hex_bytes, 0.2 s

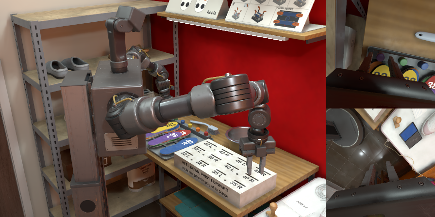R 296 697 1084, 0 100 0, 100 0 8, 32. L 4 924 2141, 16 98 11, 59 -1 -81, 44. Base. Camera 1722, -1 39 92, 100 4 0

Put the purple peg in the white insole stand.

800800800800800800B637F7803862800800800990800800800
